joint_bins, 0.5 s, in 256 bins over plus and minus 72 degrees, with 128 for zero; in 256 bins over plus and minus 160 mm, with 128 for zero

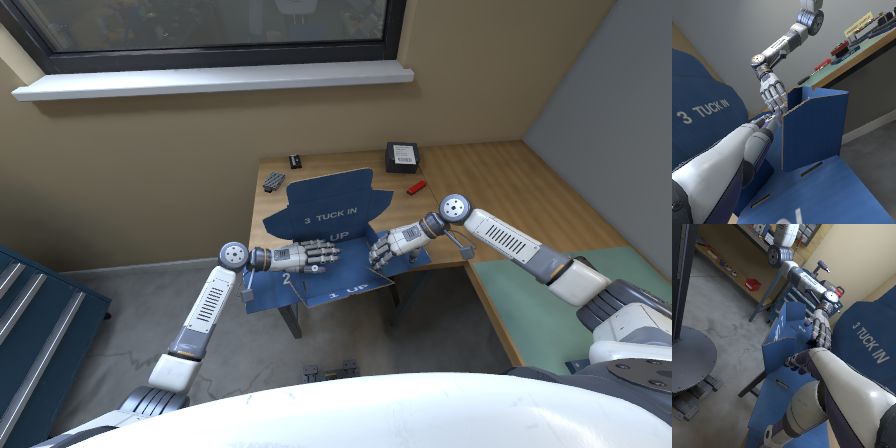R joints 27 53 -43 97 100 -69 -76, 434 -212 893, -2 14 -99, -10 98 14, 96, tips 15 -12 123, 21 104 125, 4 106 125, -13 107 122, -28 103 103. L joints 9 15 -19 91 78 -70 -71, 447 25 861, 1 -47 -88, -13 88 -46, 29, tips 53 -105 74, 27 -144 96, 5 -154 102, -18 -144 98, -39 -122 86. Torso joints 796. Base. Head -7 52. Camera 123 -9 1501, 61 -7 -79, -12 -99 0

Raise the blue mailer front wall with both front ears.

127 130 130 126 130 126 125 255 128 128 128 127 131 128 128 128 128 128 128 128 128 128 128 128 128 128 128 128 128 128 80 131 130 128 128 128 128 128 128 128 128 128 128 127 127 126 128 128 128 128 128 128
